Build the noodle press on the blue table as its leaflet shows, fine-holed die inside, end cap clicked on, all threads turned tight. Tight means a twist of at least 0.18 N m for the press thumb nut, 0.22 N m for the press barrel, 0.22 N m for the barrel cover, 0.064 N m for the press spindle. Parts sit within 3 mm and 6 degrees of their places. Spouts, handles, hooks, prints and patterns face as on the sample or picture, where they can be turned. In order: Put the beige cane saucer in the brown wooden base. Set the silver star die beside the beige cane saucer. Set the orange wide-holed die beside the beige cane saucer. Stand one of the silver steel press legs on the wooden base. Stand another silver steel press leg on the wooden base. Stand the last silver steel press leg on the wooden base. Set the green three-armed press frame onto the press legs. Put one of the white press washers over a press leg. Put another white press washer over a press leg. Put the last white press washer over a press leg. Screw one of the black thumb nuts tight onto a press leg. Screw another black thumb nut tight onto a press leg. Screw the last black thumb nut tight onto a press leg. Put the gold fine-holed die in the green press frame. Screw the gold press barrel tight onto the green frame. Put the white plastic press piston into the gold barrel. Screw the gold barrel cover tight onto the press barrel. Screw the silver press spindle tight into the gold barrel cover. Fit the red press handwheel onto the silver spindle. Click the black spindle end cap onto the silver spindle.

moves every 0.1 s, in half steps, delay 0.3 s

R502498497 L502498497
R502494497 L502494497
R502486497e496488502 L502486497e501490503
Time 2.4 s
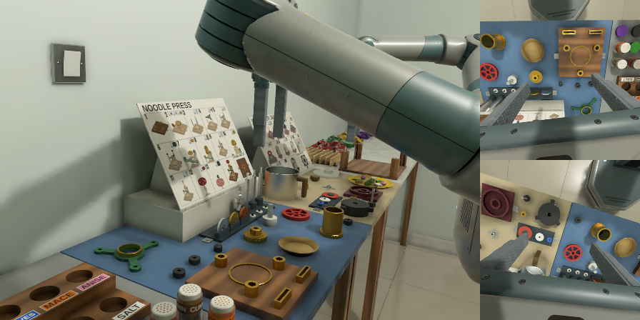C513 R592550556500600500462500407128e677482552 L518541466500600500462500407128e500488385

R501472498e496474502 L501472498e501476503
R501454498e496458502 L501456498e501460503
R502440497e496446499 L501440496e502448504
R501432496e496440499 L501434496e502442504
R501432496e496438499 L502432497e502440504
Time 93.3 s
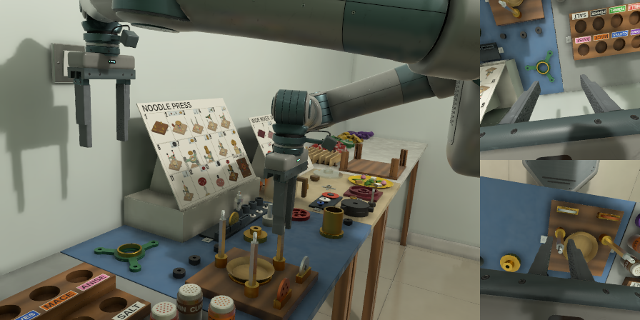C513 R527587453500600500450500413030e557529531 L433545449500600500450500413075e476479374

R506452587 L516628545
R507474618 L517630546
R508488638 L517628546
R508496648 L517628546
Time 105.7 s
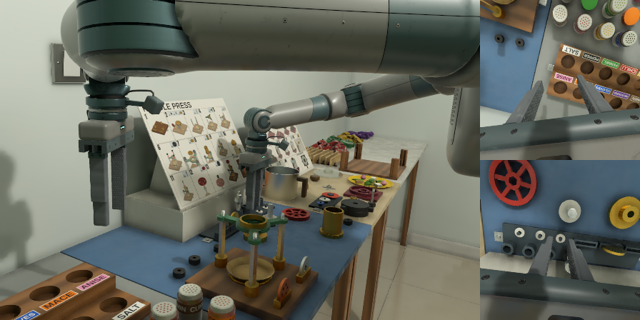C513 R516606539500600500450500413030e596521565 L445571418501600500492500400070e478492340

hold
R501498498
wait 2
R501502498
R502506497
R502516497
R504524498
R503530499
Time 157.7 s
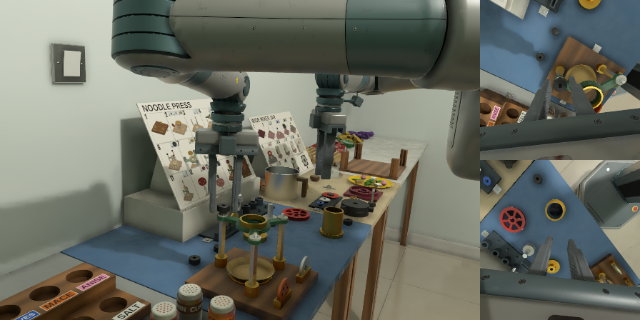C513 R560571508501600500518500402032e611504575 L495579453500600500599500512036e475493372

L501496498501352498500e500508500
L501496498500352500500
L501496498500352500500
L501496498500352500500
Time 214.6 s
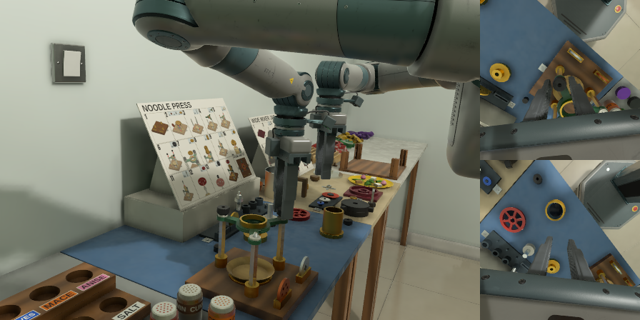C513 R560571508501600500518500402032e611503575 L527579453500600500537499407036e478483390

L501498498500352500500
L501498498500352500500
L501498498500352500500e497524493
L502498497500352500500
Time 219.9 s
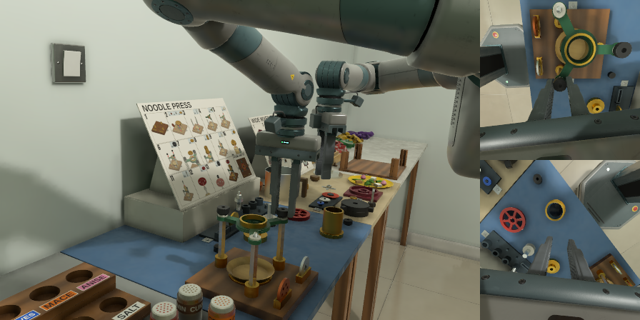C513 R560571508501600500518500402032e611503575 L527579453500600500408500539026e480474393

L501506496502502501510
hold
hold
L501498498500500500500
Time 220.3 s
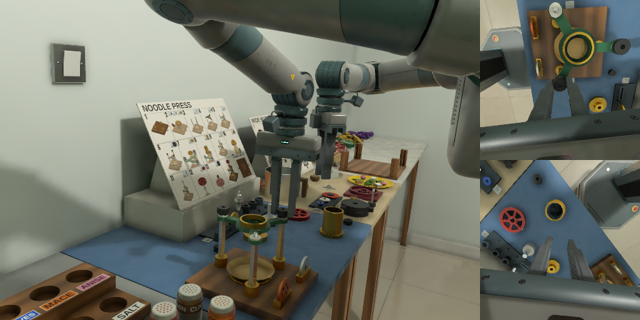C513 R560571508501600500518500402032e611503575 L527579453500600500409500542026e480474393

L501498498500492500500
L501498498500456500500
L501498498500414500500
L502498497500378500500
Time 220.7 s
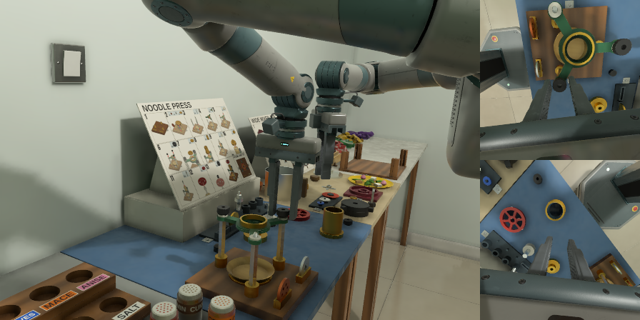C513 R560571508501600500518500402032e611503575 L527580452500600500409500542036e480474393

L501498496500362500500e496516492
L502498497500356500500
L501498498500354500500
L501498498500352500500e496516492
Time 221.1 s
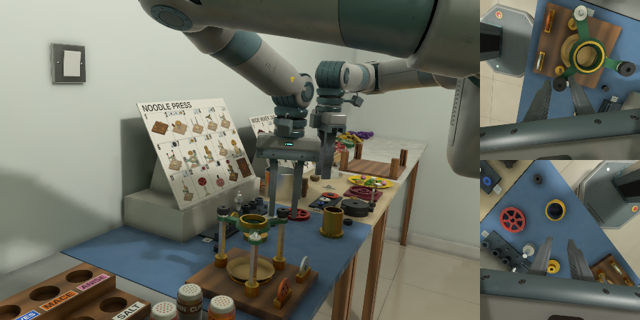C513 R560571508501600500518500402032e611503575 L527580453500600500400500500036e480476393

L499498497500352500500
L499498497502352501500
L502498497502352501500e497520493
L502498497500352500500
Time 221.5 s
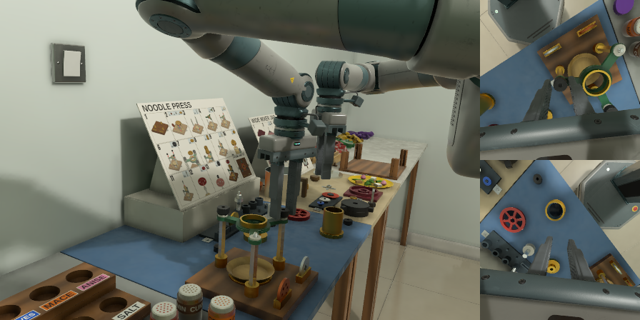C513 R560571508501600500518500402032e611503575 L527579453500600499428500430036e479478392

L502498497501352498500
L501498498501352498500e497518491
L501498498500352500500
L501498498500352500500
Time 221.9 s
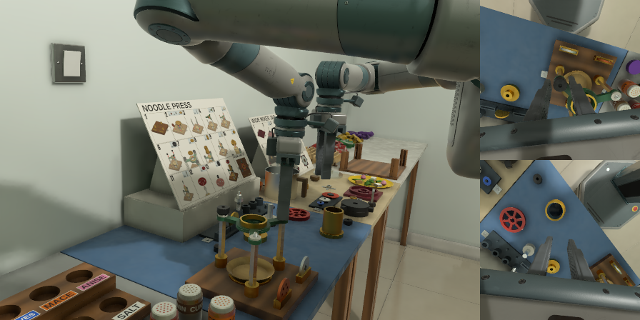C513 R560571508501600500518500402032e611504575 L527579453500600500499500400036e478481391

L501498498500352500500
L499498497502352501500e497520491
L501498496502352501500
L502498497500352500500
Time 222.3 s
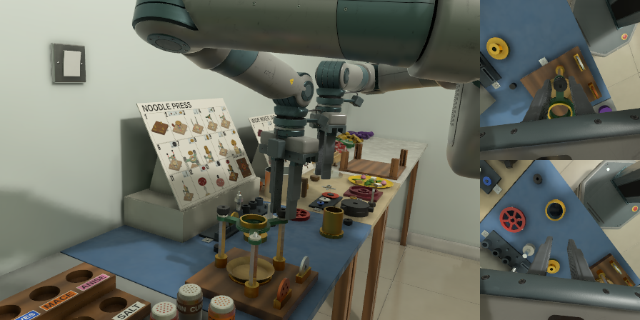C513 R560571508501600500518500402032e611503575 L527579453500600500570499428036e478484390

L502498497500352500500e497518493
L501498498500352500500
L501498498500352500500
L501498498500352500500e499524494
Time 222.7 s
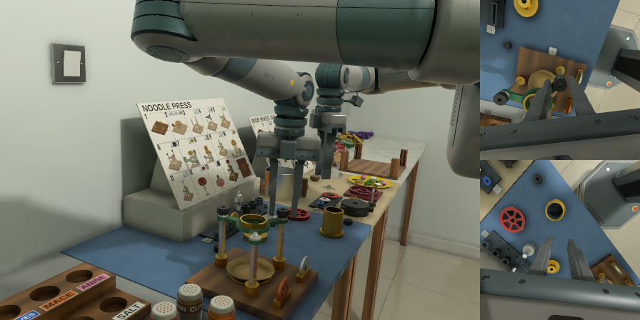C513 R560571508501600500518500402032e611504575 L527579452500600500599500489036e478487388

L501498498500352500500
L501498498500352500500
L502498497500352500500e501524496
L501498496500352500500
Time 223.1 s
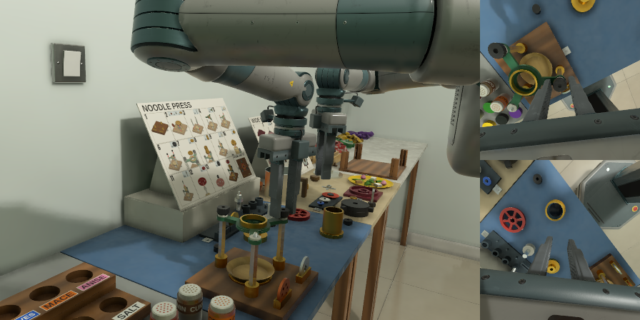C513 R560571508501600500518500402032e611503575 L527579453500600500572500570036e477490387

L501498496500358500500
L499498497500396500500e499512494
L501498498500438500500
hold
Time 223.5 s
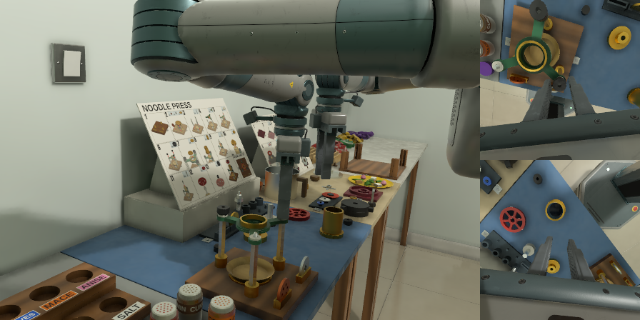C513 R560571508501600500518500402032e611503575 L527579453500600500501500600036e477494387

L501498498500492500464
hold
hold
hold
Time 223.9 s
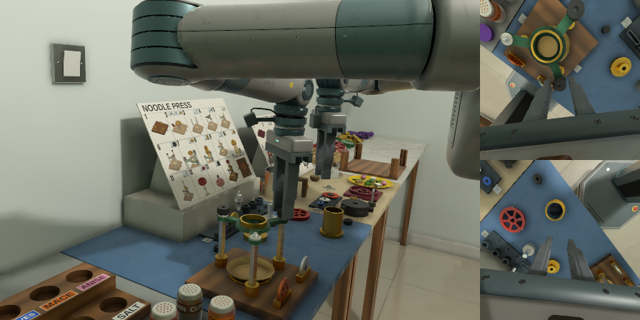C513 R560571508501600500518500402032e611504575 L527579453500600500466500594036e477495386

L502500497500496500500
L502500497500482500500
L502500497500468500500
L502506497500470500500
L499510497500486500500
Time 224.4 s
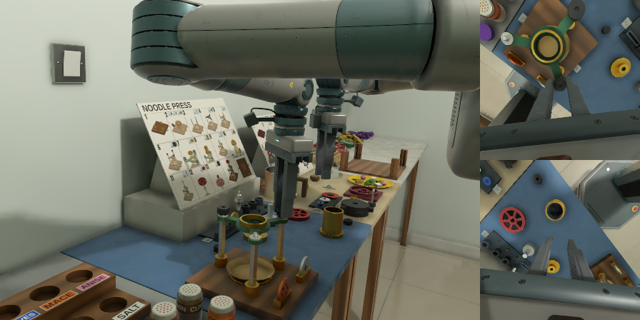C513 R560571508501600500518500402032e611504575 L527579453500600500465500594026e477495386

L499512497500534500500
L499512497500584500500
L499512497499624502500e500484507
L499512497499644502500e500482507
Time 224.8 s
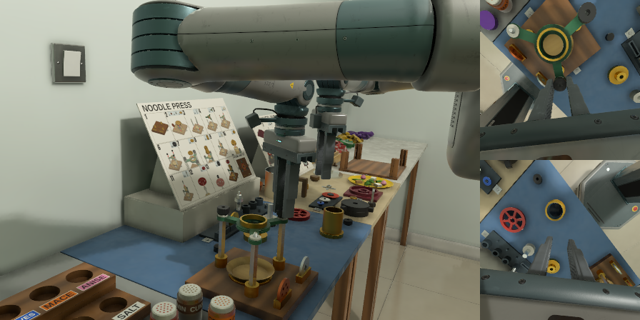C513 R560571508501600500518500402032e611504575 L527579453500600500453500588026e477496386

L499512497499650502500e500476510
L501512496500652500500e501484506
L501512496500654500500e499480504
L501512496500654500500e501484506
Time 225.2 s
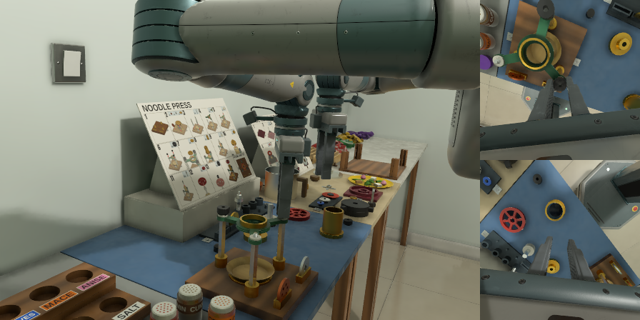C513 R560571508501600500518500402032e611504575 L527579453500600500512500599026e477494387

L501512496500654500500e503484509
L502512497500654500500e503486509
L502512497500654500500e503488509
L501512496500654500500e503484509
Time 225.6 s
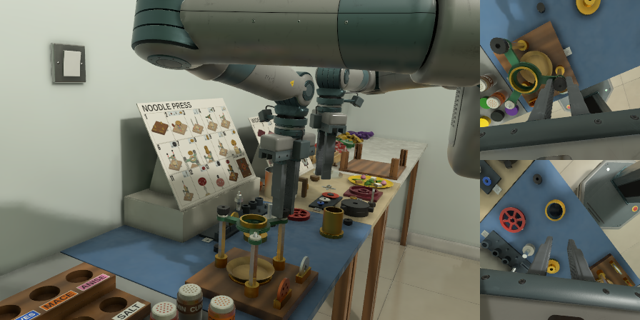C513 R560571508501600500518500402032e611504575 L527579453500600500573500568026e477490388

L499510497500654500500
L499510497500654500500
L501510496499654502500
L501510496499656502500e502484508
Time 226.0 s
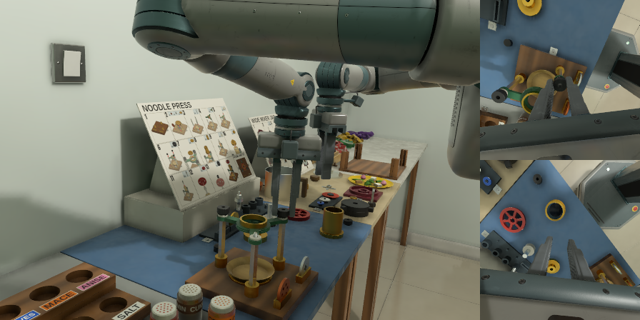C513 R560571508500600500518500402032e611504575 L527579453500600500599500484026e478486389

L501510496499656502500e502482508
L499508497500654500500e503484507
L499508497500654500500e505486511
L499510497500654500500e503484509
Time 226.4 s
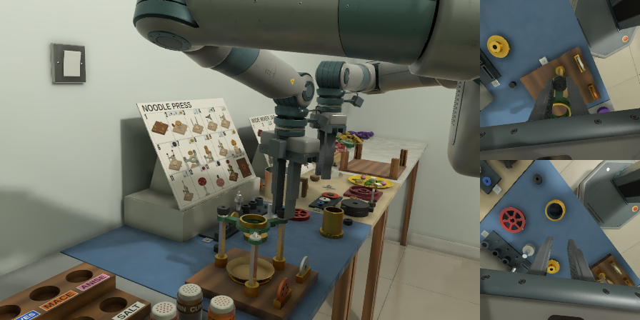C513 R560571508501600500518500402032e611503575 L527579453500600500557500418025e478483390

L499510497500654500500
L499510497502654501500
L499508497502654501500
L499508497502654501500e507488512
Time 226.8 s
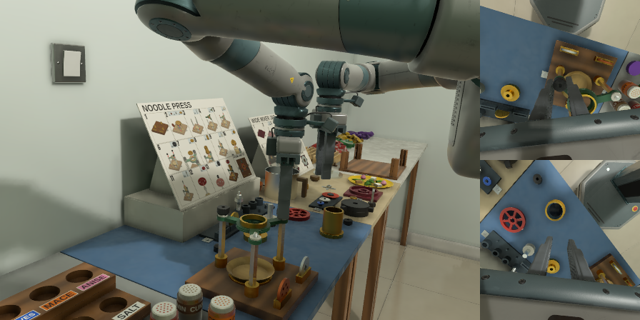C513 R560571508500600500518500402032e611504575 L527579453501600500490500401025e479480391

L499508497501654503500e507486514
L499508497501654503500e507486514
L499510497502654501500e505488511
L499510497502648501500
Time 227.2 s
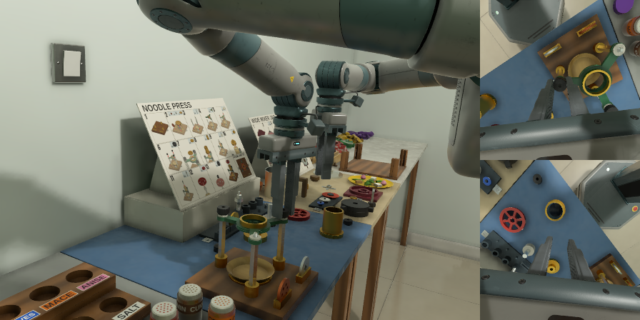C513 R560571508501600500518500402032e611503575 L527579452501600500421500439025e479477392

L499508497500612500500
L499508497500570500500
hold
L499506497
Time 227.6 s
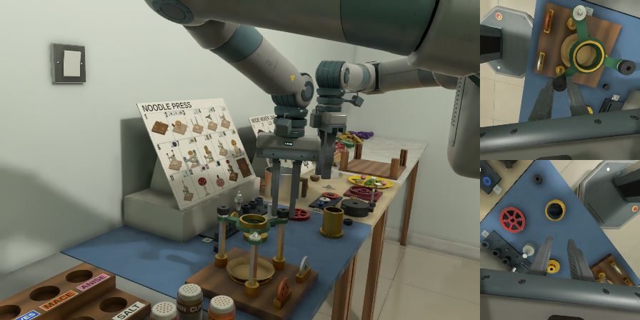C513 R560571508500600500518500402032e611503575 L527580452500600500402500521027e480474393

hold
hold
L499504497
L499502497501504503511
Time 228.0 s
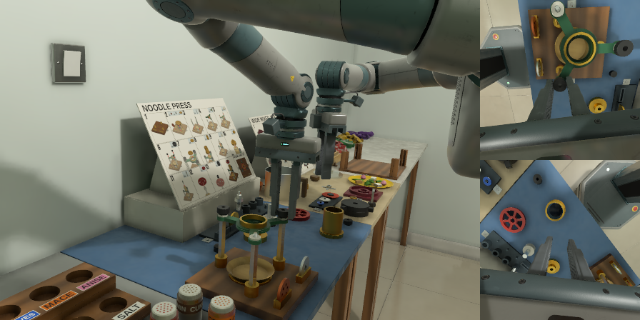C513 R560571508501600500518500402032e611503575 L527580453501600500408501540027e480473394

L499500497
hold
L501498498500502500500
hold
hold
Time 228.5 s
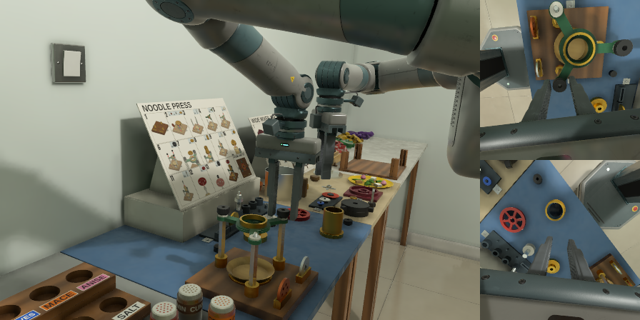C513 R560571508501600500518500402032e611504575 L527580453500600500409500541038e480473394

hold
R508506503500496500510 L499484497
R515514510500490500500 L498468496500498500500
R529528522502478501500 L487448494500494500500
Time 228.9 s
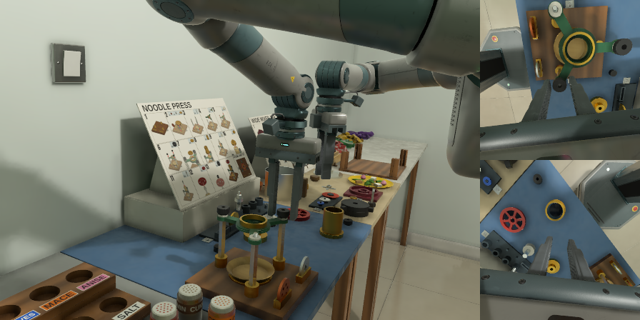C513 R560571508501600500518500402032e611503575 L527580453500600500409500542038e480473394

R540542534501466503500 L468442490500486500500
R552554545501458503500 L436454483500472500500
R557562551500452500500 L406472477500460500500
R561566553500450500500 L385486473500452500500e487494416
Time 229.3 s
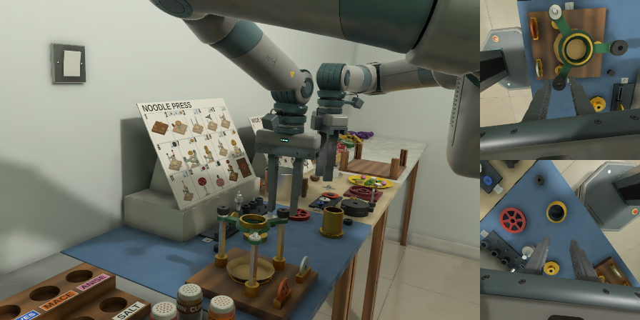C513 R561573509501600500522500402042e614504576 L527577452500600500409500541038e480471393

R561566556500450500500 L375494471500448500500e489500417
R562568554500450500500 L372496468500446500500e491502421
R563566557502450501500 L373496469502446501500e494504431
R564568556502448501500 L373496469501446503500e494510438
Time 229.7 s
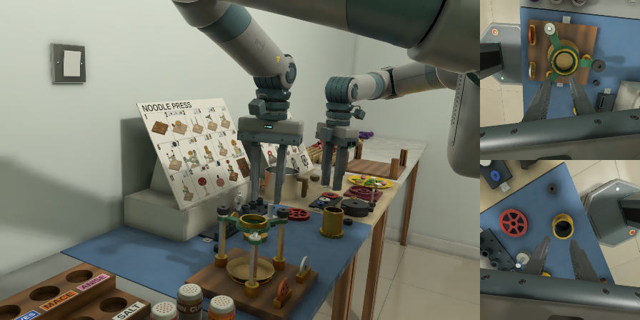C513 R568580516500600500541500409042e628507577 L517571451500600500404500528038e479467382

R563566557502448501500 L372496468501446503500e496512446
R561564556500450500500 L372498468499446502500e497510452
R557560551500454500500 L370498470500446500500
R547548541500464500500 L372498471500446500500
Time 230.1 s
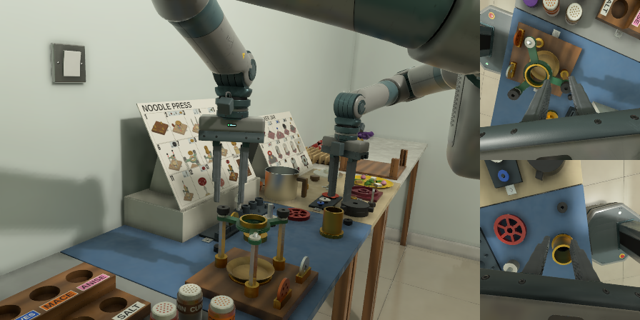C513 R579592526500600500566500425042e644507578 L495570446501600500400501496038e478467370

R534536528502472501500 L370496474502446501500
R520520516 L373496481501446503500
L373498491501446503500
L375498507499446502500e496522538
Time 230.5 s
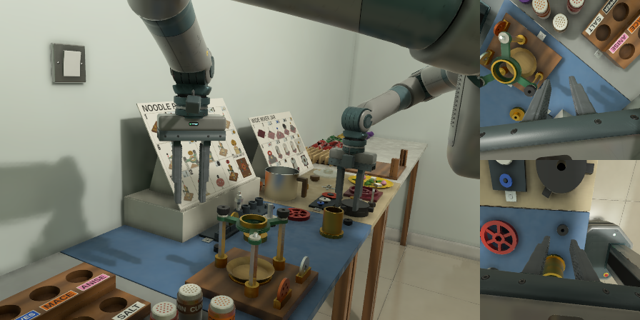C513 R586601533500600499582500442042e655506577 L478570442501600500404501471038e477469363

L376498522499446502500e497524558
L381498533499446502500e499522577
L389498538501450503500
L411498534501458503500
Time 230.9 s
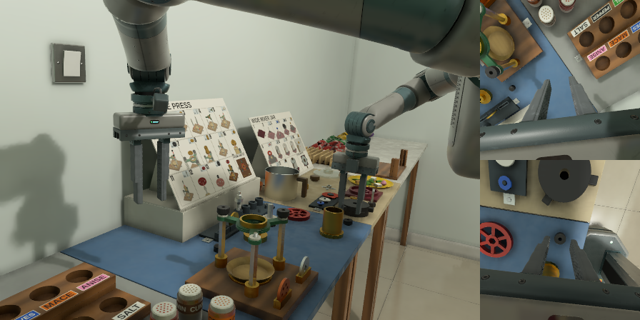C513 R590605536499600500587500450042e658506576 L458570440501600500416500445038e477472363

L434498525502470501500
L461498515502482501500
hold
hold
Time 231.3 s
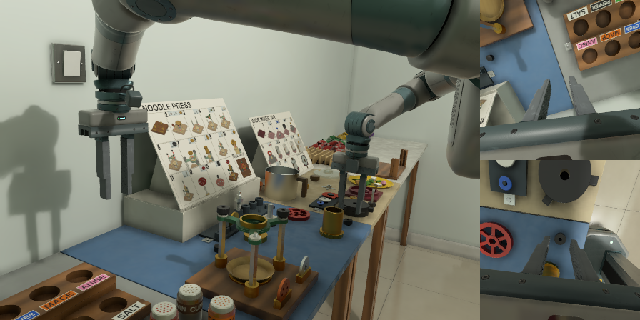C513 R590605537499600500587500450042e658506576 L439570445501600499435500424038e476476374

hold
hold
hold
hold
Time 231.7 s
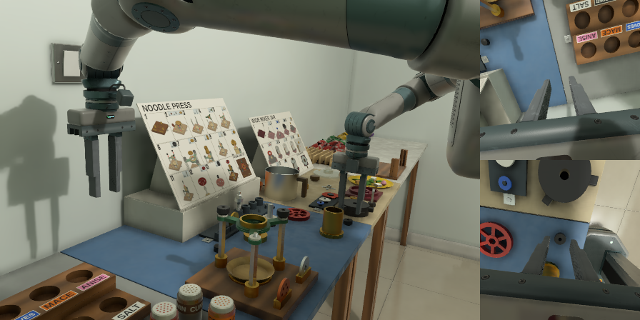C513 R590605537499600500587500450042e658506576 L433570448501600500444500417038e477478378

R499498497
hold
R498498496
hold
R499498497
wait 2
R501502498
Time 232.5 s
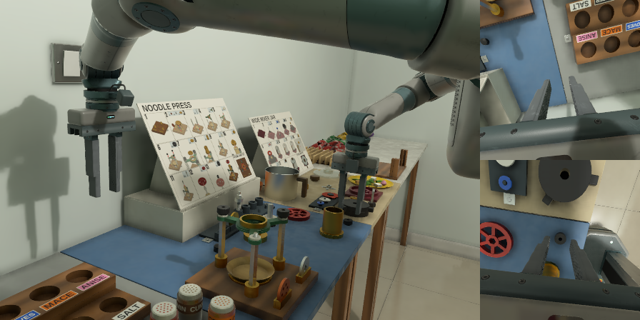C513 R589605536499600500587500450042e658506576 L433570448500600500443500418038e477478378

R501510498
R501522498
R502534497
R502540497
R502542497
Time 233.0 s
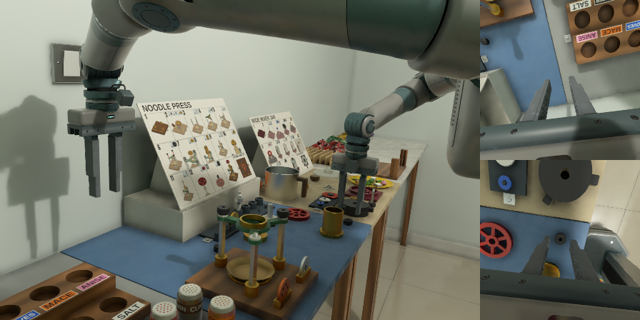C513 R589606537499600500587500450042e658506576 L433570448500600500443500418038e477478378

R501536498
R501526496
R499514497
hold
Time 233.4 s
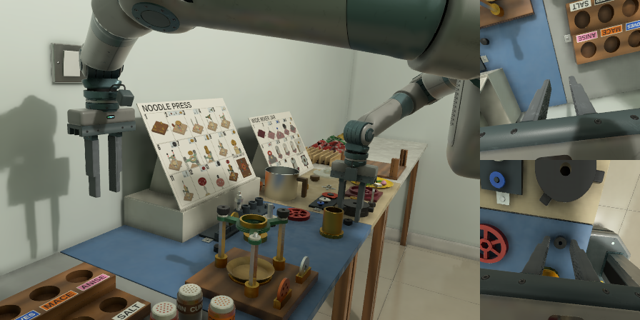C513 R590612536500600500587500450042e656508576 L433570448500600500443500418038e477478378

hold
R501500498500500500460
R502498497501500498460
R502498497501500498469
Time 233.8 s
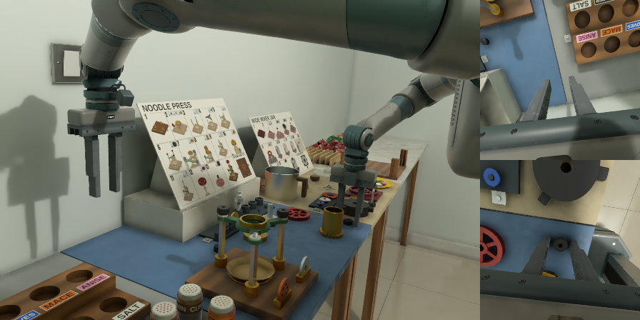C513 R589615536499600500587500450042e655510576 L433570448500600500443500418038e477478378

hold
R501498498500500500500
hold
hold
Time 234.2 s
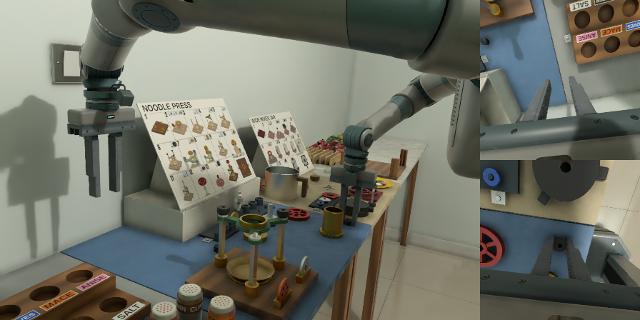C513 R590615536500600500587500450025e655510576 L433570448500600500443500418038e477478378

hold
R499480497
R496458495
R481430482500496500500
R462410467500492500500e463480509
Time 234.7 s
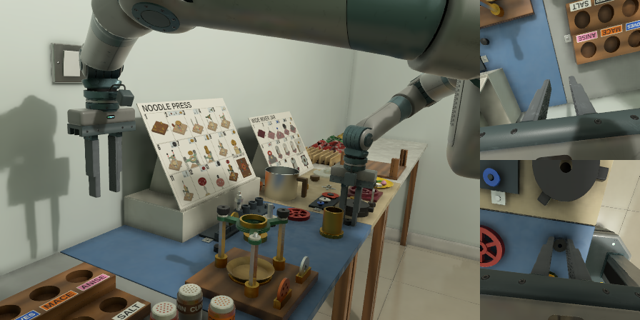C513 R590615536500600500587500450025e655510576 L433570448500600500443500418038e477478378

R443398452500490500500e434482511
R432392444500488500500
R427392441500486500500
R425390437500486500500
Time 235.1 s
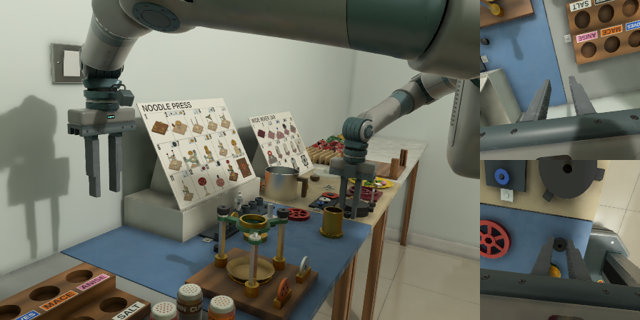C513 R587607535500600500587500451025e655508576 L433570448500600500443500418038e477478378

R425392437500486500500
R424394434500486500500
R426404428500486500500
R426416421500486500500e362470486
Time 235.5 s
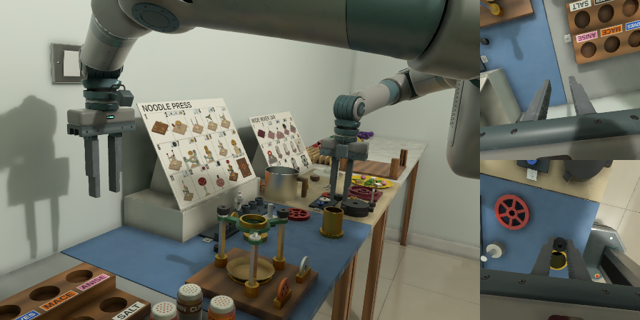C513 R576591526500600500590500457025e642505578 L433570448500600500443500418038e477478378

R428434407500486500500
R427452397500486500500
R431472385500486500500
R432486376500486500500
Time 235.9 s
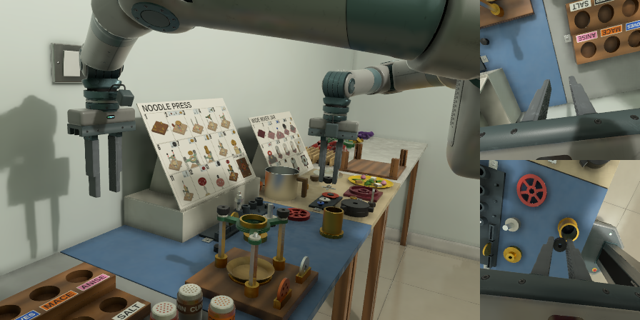C513 R566577517499600500593500463025e623502578 L433570448500600500443500418038e477478378

R434496370500486500500
R435502368500486500500
R435504368498486499500
R435504368499486502500
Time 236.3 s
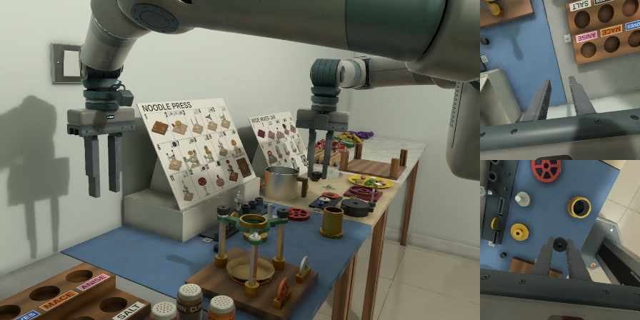C513 R553570500500600500596500471025e598500571 L433570448500600500443500418038e477478378

R435504368499486502500
R435504368499486502500
R435504368499486502500
R435504368499486502500e398504383
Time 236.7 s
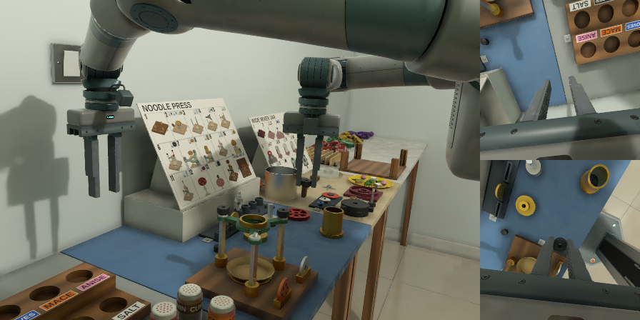C513 R544570482501600500597500478025e574503558 L433570447500600500443500418038e477478378

R435504368499486502500
R435502368499486502500
R435502368499486502500
R436502370499486502500
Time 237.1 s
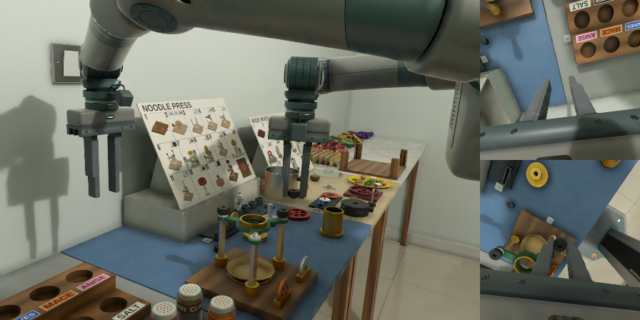C513 R534571462501600500599500485025e556504540 L433570447500600500443500418038e477478378

R437502375499486502500
R442502383499488502500
R453502405499490502500
R467502431
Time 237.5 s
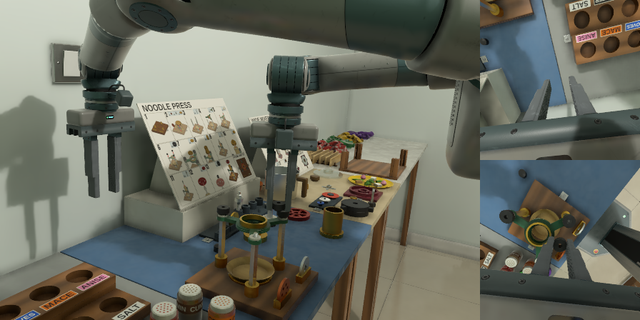C513 R522572440501600500600499493025e543504521 L433570447501600500443500418038e477478378

R481500460499496502500
hold
hold
hold
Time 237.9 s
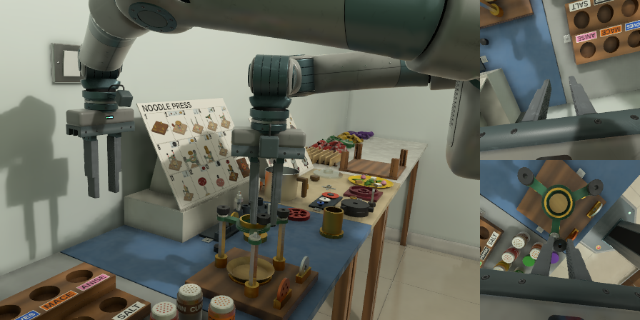C513 R514573424501600501600499499025e537505504 L432570447501600500443500418038e477478378

hold
hold
hold
R505498503
